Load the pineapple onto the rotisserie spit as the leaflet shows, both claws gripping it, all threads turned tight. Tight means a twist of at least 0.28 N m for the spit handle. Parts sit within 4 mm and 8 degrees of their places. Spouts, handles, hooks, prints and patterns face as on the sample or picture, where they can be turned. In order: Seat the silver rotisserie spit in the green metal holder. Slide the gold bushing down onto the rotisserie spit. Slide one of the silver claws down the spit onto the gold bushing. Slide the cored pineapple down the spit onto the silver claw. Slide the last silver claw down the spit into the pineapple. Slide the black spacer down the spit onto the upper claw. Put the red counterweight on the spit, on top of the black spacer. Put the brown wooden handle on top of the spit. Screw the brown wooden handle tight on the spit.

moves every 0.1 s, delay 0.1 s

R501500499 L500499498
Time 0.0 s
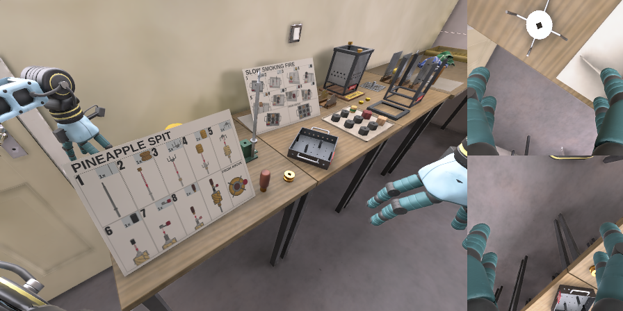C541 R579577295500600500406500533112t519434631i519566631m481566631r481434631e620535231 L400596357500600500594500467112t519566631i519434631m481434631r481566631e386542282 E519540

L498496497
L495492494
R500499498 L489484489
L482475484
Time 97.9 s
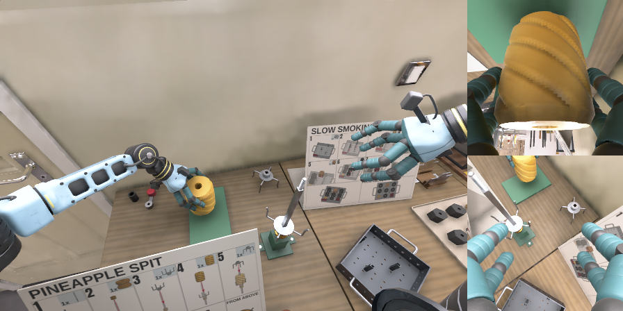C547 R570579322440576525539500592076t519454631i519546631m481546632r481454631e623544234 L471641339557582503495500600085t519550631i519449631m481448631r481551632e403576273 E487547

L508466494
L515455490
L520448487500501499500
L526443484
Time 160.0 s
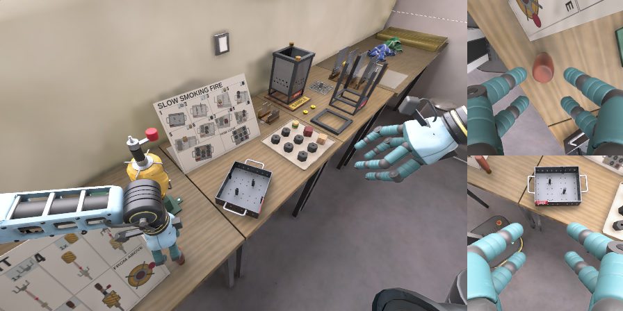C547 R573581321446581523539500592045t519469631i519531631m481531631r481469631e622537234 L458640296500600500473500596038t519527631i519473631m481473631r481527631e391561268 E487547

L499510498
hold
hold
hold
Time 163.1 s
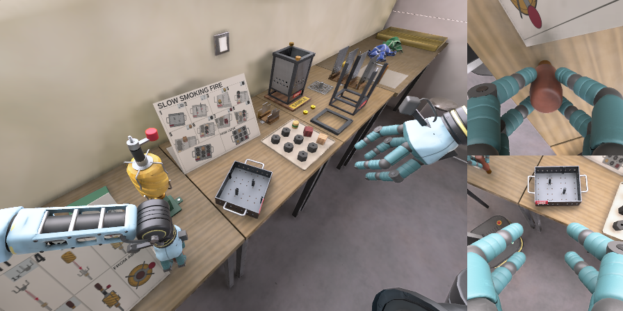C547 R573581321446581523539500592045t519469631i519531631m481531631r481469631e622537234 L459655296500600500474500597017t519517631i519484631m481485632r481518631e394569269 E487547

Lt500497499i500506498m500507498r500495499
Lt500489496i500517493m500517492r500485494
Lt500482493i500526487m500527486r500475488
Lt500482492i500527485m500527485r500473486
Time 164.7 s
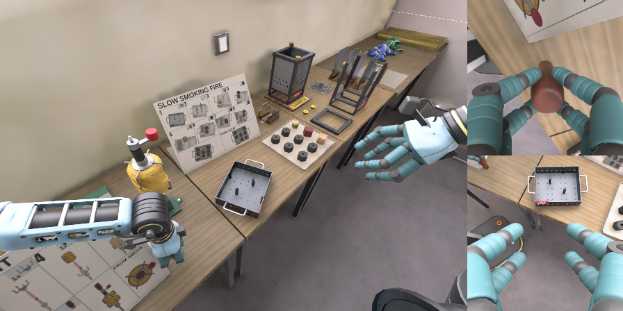C547 R573581321446581523539500592045t519469631i519531631m481531631r481469631e622537234 L459648296500600501474499597009t520514630i519489630m481490630r481514630e392566268 E487547

L499494499
L499488499
L499477499m501523487r501475487e498487500
L499468499e496482499
L498456502500499500500
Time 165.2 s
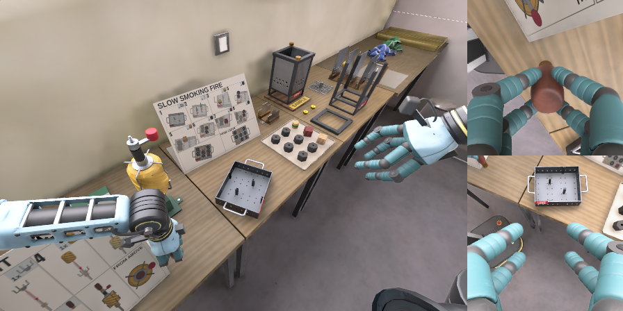C547 R573581321446581523539500592045t519469631i519531631m481531631r481469631e622537234 L459644296500600501474499597009t520514630i519489630m481490630r481514630e392564268 E487547

L496448505500498500500
L493443512500497500500
L490442518500496500500
L486442525500494500500
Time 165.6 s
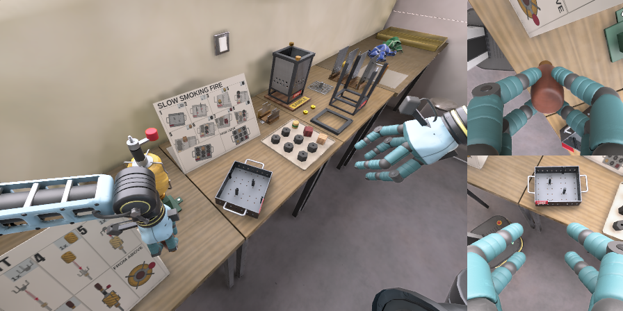C547 R573581321446581523539500592045t519469631i519531631m481531631r481469631e622537234 L458627298500600501472499596009t520514630i519489630m481490630r481514630e389556266 E487547

L484442529500493500500
L483442532500493500500i501526485m501523487r501475486
L482442532500493500500i501526485m501523487r501475486e505477502
L482443532500492501500i501526485m501523487r501475486e508475504
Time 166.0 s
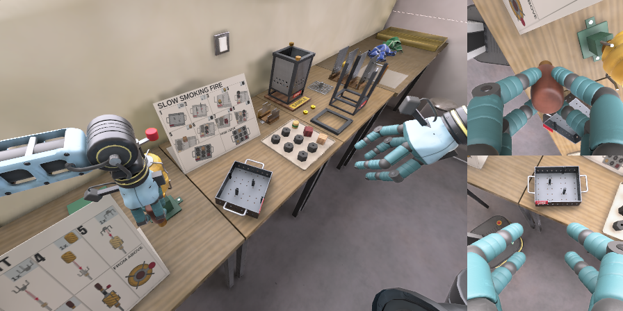C547 R573581321446581523539500592045t519469631i519531631m481531631r481469631e622537234 L453607308500600501465499594009t520514630i519489630m481490630r481514630e389548265 E487547

L483443532501492501500i501526485m501523487r501475486
L483443533501492501500i501526485m501523487r501475486
L484443533501492500500i501526485m501523487r501475486
L483443533501492500500i501526485m501523487r501475486
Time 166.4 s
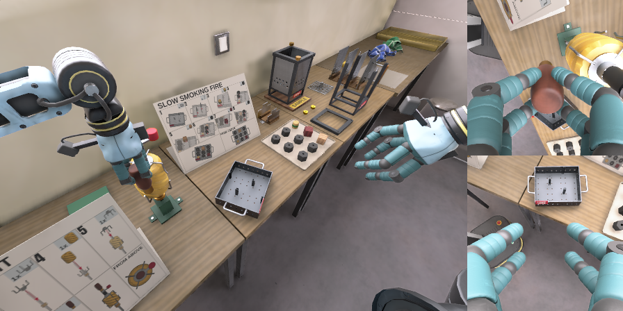C547 R573581321446581523539500592045t519469631i519531631m481531631r481469631e622537234 L447586320499600501456499590009t520514630i519489630m481490630r481514630e392540267 E487547

L483444532501492501500i502526485m502523487r502475486
L485448531501492501500i502526485m502523487r502475486
L487455529501492501500i502526485m502523487r502475486e528473511
L489468524501494501500i502526485m502523487r502475486e525477509
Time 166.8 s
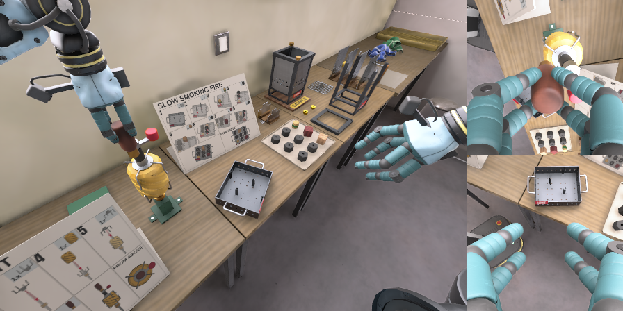C547 R573581321446581523539500592045t519469631i519531631m481531631r481469631e622537234 L441566332499600501447499585009t520514630i519489630m481490630r481514630e399532271 E487547

L492480518501495501500i502526485m502523487r502475486e520485507
L494493511i502526485m502523487r502475486e511495505
L496501505t498484492i502526485m502523487r502475486
L498503501i502526485m502523487r502475486
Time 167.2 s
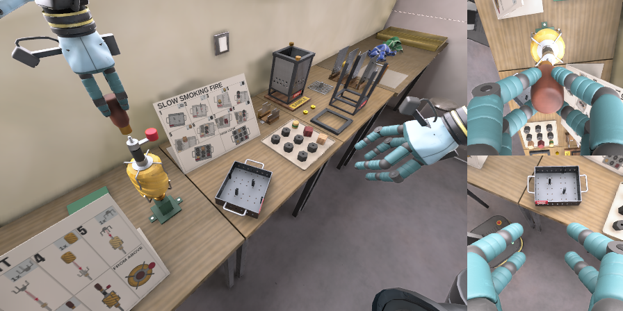C547 R573581321446581523539500592045t519469631i519531631m481531631r481469631e622537233 L438558339498600501442499581009t520514630i519489630m481490630r481514630e406526273 E487547

Li502526485m502523487r502475486
Lt498485493i502526485m502523487r502476486
Li502526485m502523487r502476486
Li502526485m502523487r502476486
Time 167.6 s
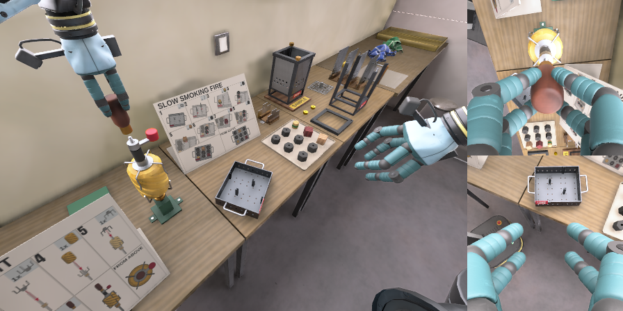C547 R573581321446581523539500592045t519469631i519531631m481531631r481469631e622537233 L438559340498600501442498581009t520514630i519489630m481490630r481513630e406527274 E487547

L499500498i502526485m502523487r502476487
L498502499i502526485m502523487r502476487
L498505499i502526485m502523487r502476487
L498509499499500499500i502526485m502523488r502476487
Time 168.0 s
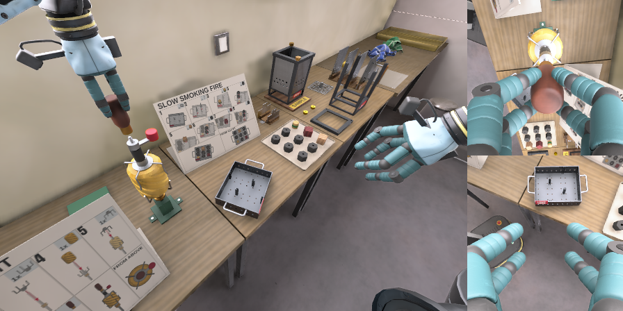C547 R573581321446581523539500592045t519469631i519531631m481531631r481469631e622537234 L438560340498600501442498581009t520514630i519489630m481490630r481513630e406527274 E487547

L498512499i502526485m502523488r502476487
L498514498i502526485m502523487r502476487
L498514498i502526485m502523487r502476487
L498511498i502526485m502523487r502476487
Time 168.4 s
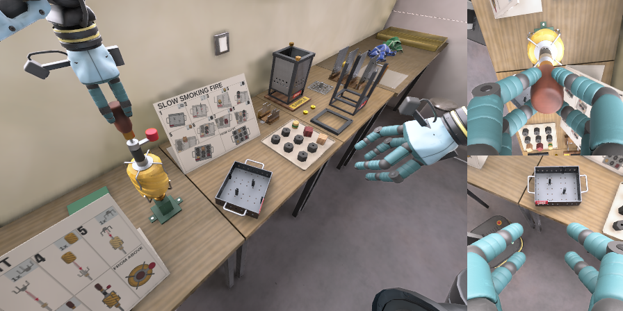C547 R573581321446581523539500592045t519469631i519531631m481531631r481469631e622537233 L438564340499600500442499581009t520514630i519489630m481490630r481513630e405529274 E487547

L499508498i502526485m502523487r502476487
Li502526485m502523487r502476487
Li502526485m502523487r502476487
Li502526485m502523487r502476487
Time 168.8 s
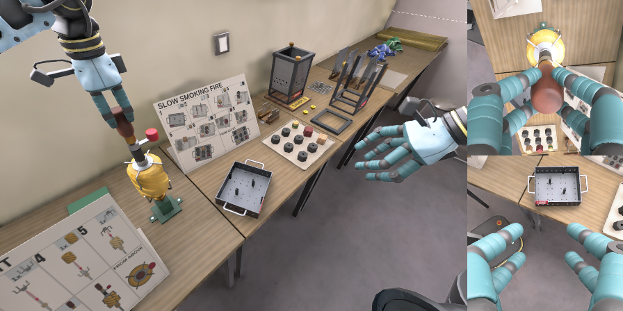C547 R573581321446581523539500592045t519469631i519531631m481531631r481469631e622537234 L437567340499600500442499581009t520514630i519489630m481490630r481513630e404530274 E487547

Li502526485m503523487r502476487
Li502526485m503523487r502476487
L499500499500503500500i503525486m503522488r503476488
L499501499500522500500t498486494i503524487m503521489r503478488
L498501498500545500500t498487494i503523487m503520489r503479489
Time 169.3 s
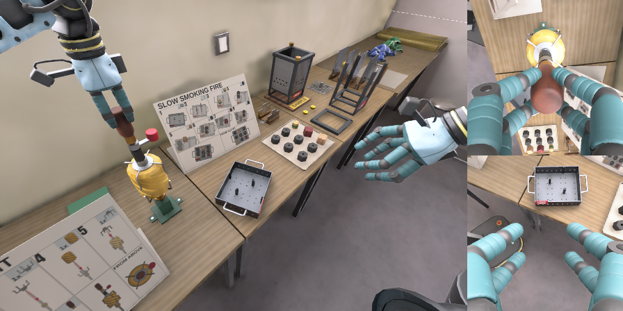C547 R573581321446581523539500592045t519469631i519531631m481531631r481469631e622537234 L437567340499600500444499583009t520514630i519489630m481490630r481514630e404530274 E487547

L498501498500560500500i503522488m503519490r503479489
L498501498501566500500t498487495i503522489m503519491r503480490
L498501499501567500500i503521489m503518491r503480490
L497501499500568500500t498488495i503521489m503518491r503480490
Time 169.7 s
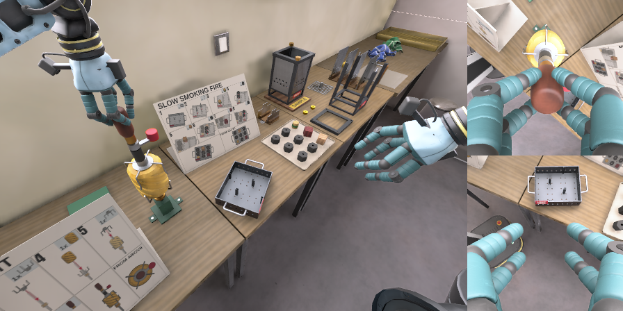C547 R573581321446581523539500592045t519469631i519531631m481531631r481469631e622537234 L437567340499600501511499599010t519514630i519489630m481490630r481514630e403532274 E487547

L497501499500568500500i503521489m503518491r503480490
L498501499500568500500i503520489m503518491r503480490
L498501499500568499500i503520489m503517491r503481490
L498501500500568499500i503520489m503517491r503481490
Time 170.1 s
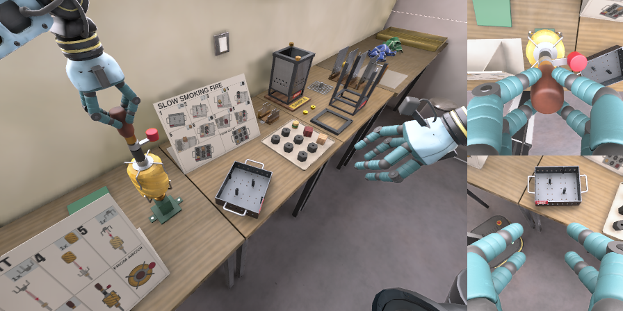C547 R573581321446581523539500592045t519469631i519531631m481531631r481469631e622537234 L437567340500600501580499559010t519514630i519489630m481490630r481514630e403534274 E487547

L498501500501568500500i503520489m503517491r503481490e500502500
L498501500501567500500i503520490m503517492r503481491
L498501499501567500500i503520490m503517492r503481491
L499501500500568500500i503520490m503517492r503481491
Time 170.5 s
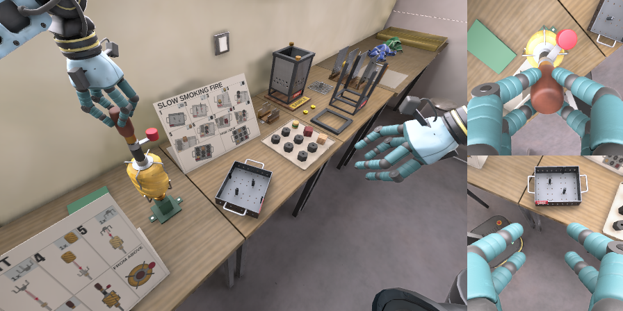C547 R573581321446581523539500592045t519469631i519531631m481531631r481469631e622537234 L437566341501600501598499482010t519514630i519488630m481490630r481514630e403534275 E487547

L499501500500568500500i503520490m503517492r503481491
L499501500500568500500i503520490m503517492r503481491e503496501
L499500500500568500500i503520490m503517492r503481491
L500500499500568500500i503520490m503517492r503481491
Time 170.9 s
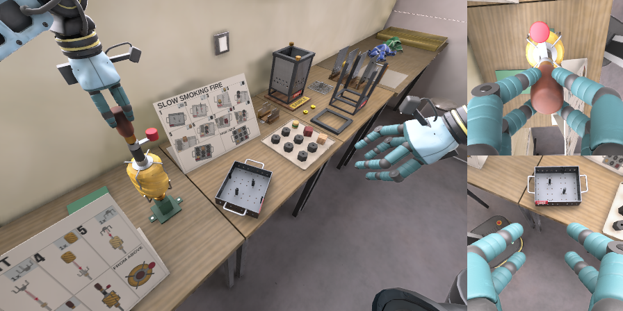C547 R573581321446581523539500592045t519469631i519531631m481531631r481469631e622537234 L437567341501600500553499415010t519514630i519488630m481490630r481514630e403535275 E487547

L500501499500567500500i503520490m503517492r503481491
L500501499500563499500i503520490m503517492r503481491
L500501499500544499500i503520490m503517492r503481491
L499500499500523500500i503520490m503517492r503481491
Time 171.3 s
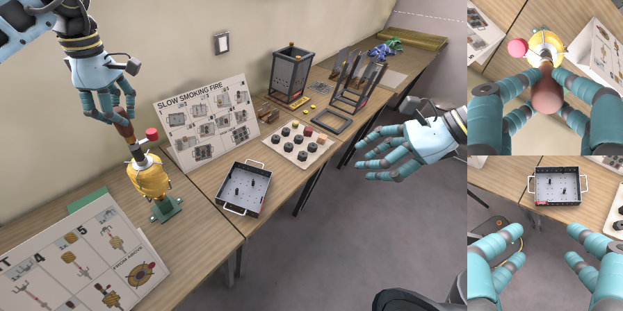C547 R573581321446581523539500592045t519469631i519531631m481531631r481469631e622537234 L437567341501600499485499401010t519514630i519488630m481490630r481514630e404535276 E487547

Li503520490m503517492r503481491
Li503520490m503517492r503481491
Li503520490m503517492r503481491
L499501498t499491497i502516493m502513495r502485494
L499500498t500497499i501505498m501505498r501495498
L499500498500495500500t500501500i500499500m500499500r500501500
L499500499500476500500t500503500i500497500m500497500r500503500
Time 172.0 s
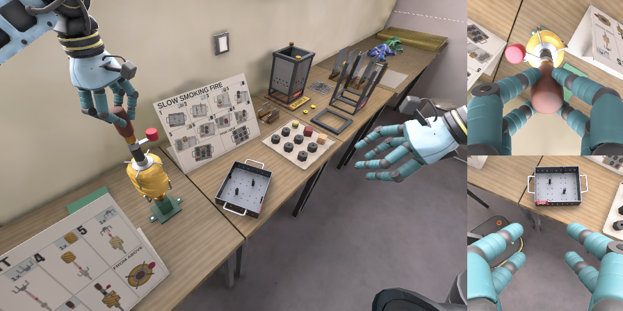C547 R573581321446581523539500592045t519469631i519531631m481531631r481469631e622537234 L437567341500600499465499406011t519515630i519488630m481489630r481514630e404535276 E487547

L499501498501455500500t499504500i500496500m500496500r500504500e498496498
L499501498501440500500
L499500497501434500500m500498500
L499499497500432501500t500501500r500501500
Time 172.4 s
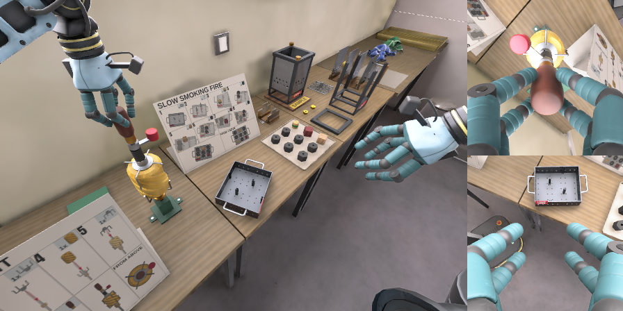C547 R573581321446581523539500592045t519469631i519531631m481531631r481469631e622537234 L437567341500600500508499400019t519519630i519484631m481485631r481518630e404534275 E487547

L499499497500432501500r500499500
L499499498500432500500t500499500i500497500m500496500r500500501
L499499498500432500500t500499500r500500501
L499500498500432500500r500501500e501493498
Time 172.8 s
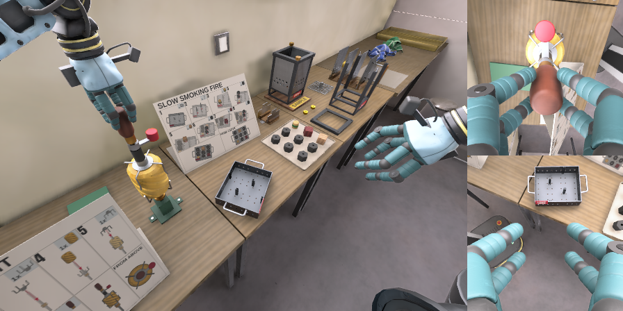C547 R573581321446581523539500592045t519469631i519531631m481531631r481469631e622537234 L437567341500600500579500439021t519520630i519483631m481483631r481519630e403533275 E487547

L499500498500432500500t500501501i500498500m500498500r500501500
L499499499500432500500t500502501m500498500r500502500
L500499498500432500500
L499499499500432500500i500499500
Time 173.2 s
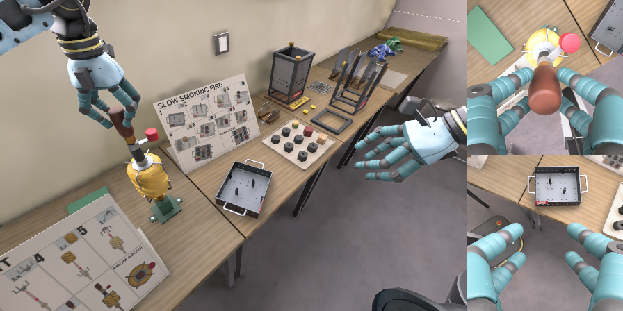C547 R573581321446581523539500592045t519469631i519531631m481531631r481469631e622537234 L437567341500600500598500518024t519520631i519480631m481480631r481520631e404531274 E487547

L499500499500432500500
L499500498500432500500
L499500498500432500500
L499499498500432500500
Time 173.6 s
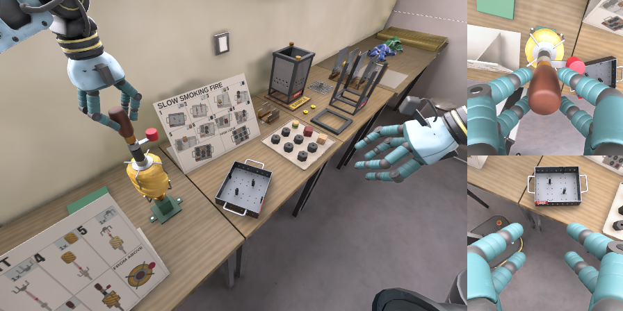C547 R573581321446581523539500592045t519469631i519531631m481531631r481469631e622537234 L437567341500600500553500585026t519521631i519479631m481479631r481521631e404530274 E487547

L499499498500432500500e503492499
L500499498500432500500
L500499499500432500500
L500499499500432500500
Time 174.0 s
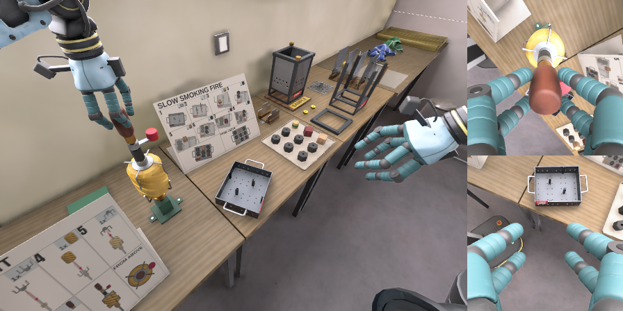C547 R573581321446581523539500592045t519469631i519531631m481531631r481469631e622537234 L437567341500600500472500596026t519521631i519479631m481479631r481521631e404528273 E487547

L499500499499432500500
L499500498500433500500
L499500498500433500500
L499499498500432500500e503492498
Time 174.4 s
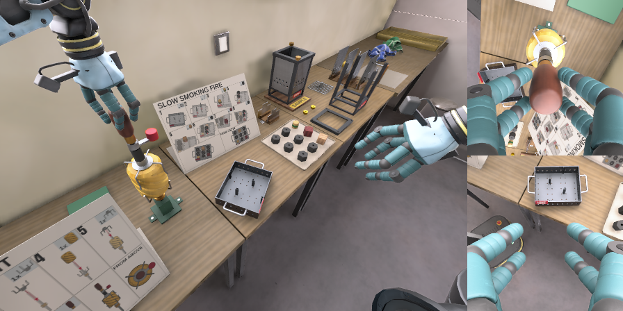C547 R573581321446581523539500592045t519469631i519531631m481531631r481469631e622537234 L437567341500600500410500544026t519521631i519479631m481479631r481521631e405526272 E487547

L499499498500432499500t500495500i500504500m500504500r500496500
L499499499500432499500
L499500498500436500500t500495500i500504500m500504500r500496500
L498500499500455500500t500495500i500504500m500504500r500496500
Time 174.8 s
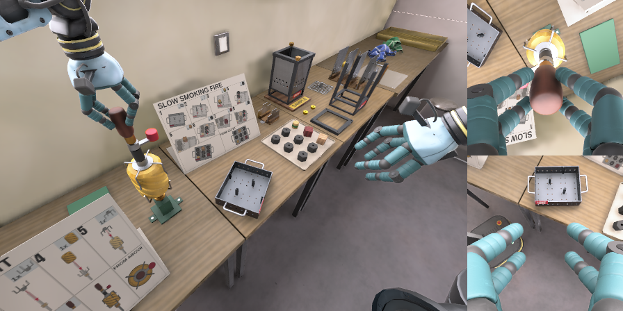C547 R573581321446581523539500592045t519469631i519531631m481531631r481469631e622537234 L437567341500600500407500464020t519517631i519481631m481482631r481518631e405524271 E487547

L499500499500481500500t499500500i500504500m500504500r500496500
L499500498500516500500t500499500i500499500m500501500r500501500
L499500498500544500500t500494497i500507497m500508497r500493497
L499501498500561500500t500489495i500514494m500514494r500485494
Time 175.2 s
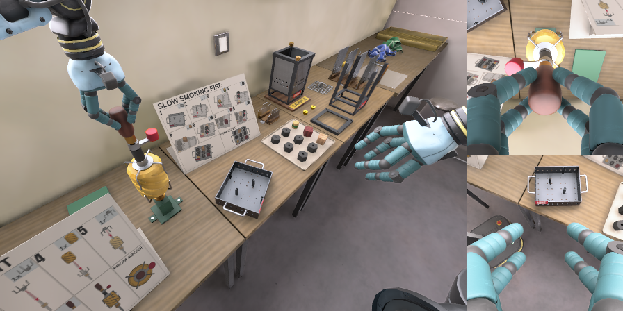C547 R573581321446581523539500592045t519469631i519531631m481531631r481469631e622537234 L437567341500600500423500436016t519515631i519484631m481484631r481516631e406523271 E487547

L499501499500567500500t500488495i500518493m500517493r500482493
L499501498500568500500t499488495i500518492m500518492r500483492e499505502
L499500498500568500500t499488495i500519491m500519491r500482491
L499500498500568500500i500519491
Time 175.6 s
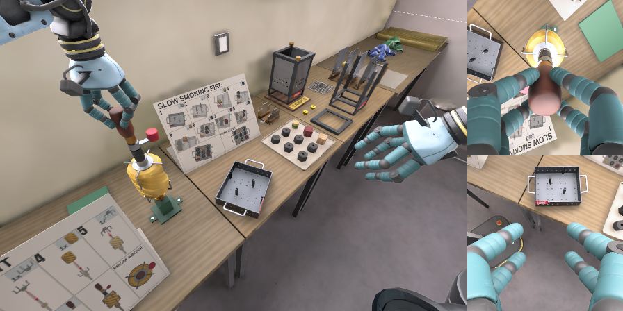C547 R573581321446581523539500592045t519469631i519531631m481531631r481469631e622537234 L437567341500600500400500508009t519512630i519486630m481487630r481513630e405525272 E487547

L499500499500568500500r500482492
L499500499500567500500
L499500498500567500500
L499500498500568500500
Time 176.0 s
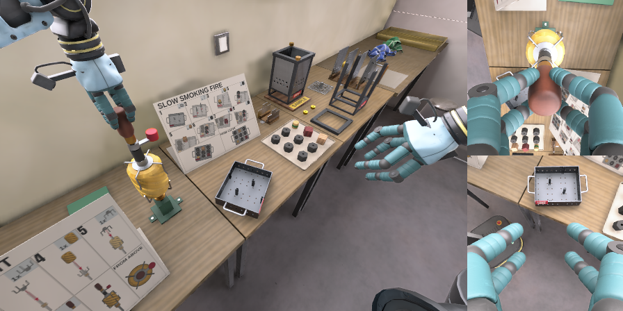C547 R573581321446581523539500592045t519469631i519531631m481531631r481469631e622537234 L437567341500600500439500579009t519512630i519487630m481487630r481513630e404527273 E487547

L499500498500568500500
L499500499500568499500
L500500499500568499500e500503501
L499500499501568500500
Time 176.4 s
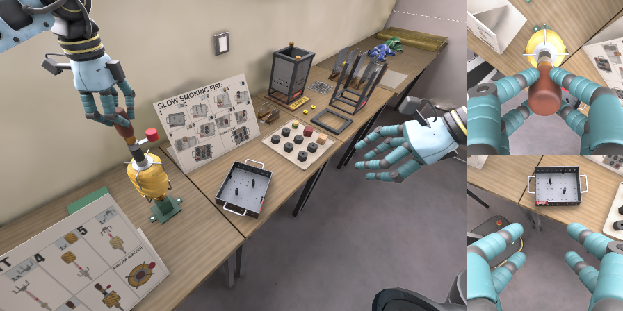C547 R573581321446581523539500592045t519469631i519531631m481531631r481469631e622537234 L437567341500600500517500599009t519512630i519487630m481487630r481513630e404530274 E487547

L499500498501568500500
L499500498501568500500
L499500498500568500500
L499500498500568500500
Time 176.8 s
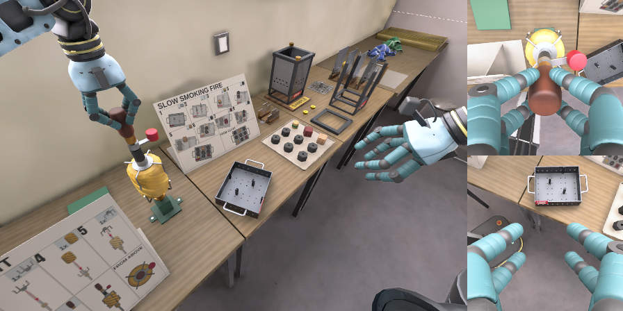C547 R573581321446581523539500592045t519469631i519531631m481531631r481469631e622537234 L437568341500600500585500553009t519512630i519487630m481487630r481513630e403531274 E487547

L499500499500568500500
L499500499500568499500
L499500499500568499500
L499500498500568499500
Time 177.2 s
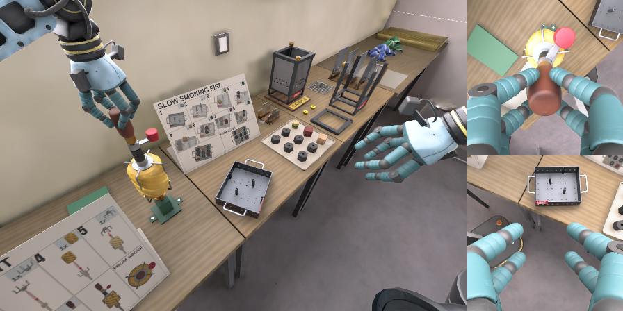C547 R573581321446581523539500592045t519469631i519531631m481531631r481469631e622537234 L437568341500600500596500473009t519512630i519487630m481487630r481513630e403533275 E487547

L499500498500568500500e500501499
L499500498501568500500
L499500499501568500500
L499500499500568500500
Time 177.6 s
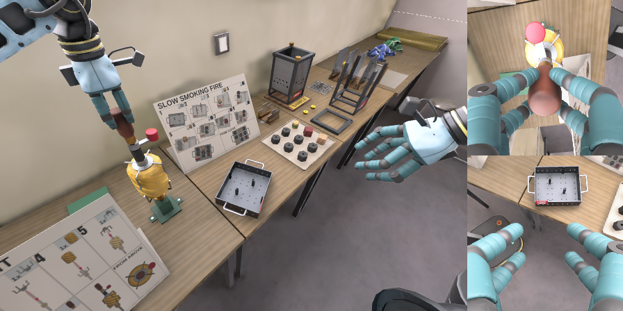C547 R573581321446581523539500592045t519469631i519531631m481531631r481469631e622537234 L437568341500600500545500411009t519512630i519487630m481487630r481513630e403534275 E487547

L499500499500564500500
L499500498500544500500
L499500498500522500500
L499500498500507500500
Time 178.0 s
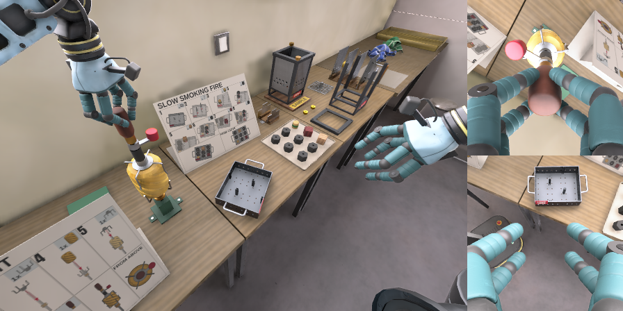C547 R573581321446581523539500592045t519469631i519531631m481531631r481469631e622537234 L437568341500600500472500404009t519512630i519487630m481487630r481513630e403535275 E487547

hold
hold
Lt499491497i500515494m500514494r500486494
L499499499500495500500t500497499i500505498m500505498r500495498
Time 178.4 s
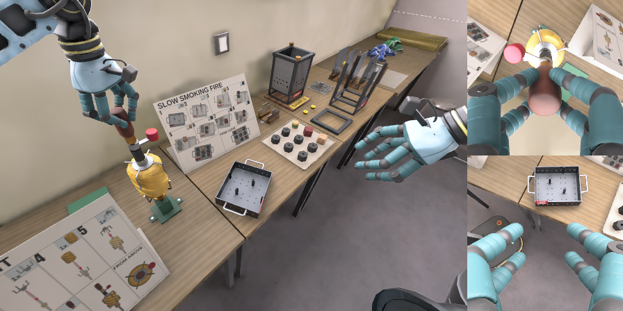C547 R573581321446581523539500592045t519469631i519531631m481531631r481469631e622537234 L437568341500600500466500406009t519512630i519487630m481487630r481513630e403535275 E487547

L499499499500476500500t500501500i500499500m500499500r500501500
L499500498500455500500t500503500i500497500m500497500r500503500
L499500498500440500500t500504500i500496500m500496500r500505500
L499499498500435500500
